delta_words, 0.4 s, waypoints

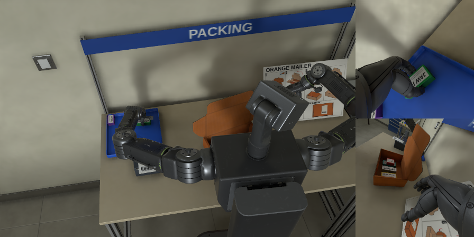R 465 1132 1033, -5 98 -21, -97 0 24, 70, tips 12 -2 105, 18 80 105, 3 81 106, -10 81 103, -23 80 90. L -249 1307 1104, 0 100 0, -3 0 -100, 35, tips 14 -15 104, 18 -63 105, 3 -63 105, -11 -63 102, -23 -62 92. Base. Camera 1327, -4 76 65, 100 5 0

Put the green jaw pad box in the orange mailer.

R close 1t500500500i500500500m500500500r500500500l499501499 L left 1 up 44 close 14t499485497i500508499m500504499r500501500l500501500 B500500500
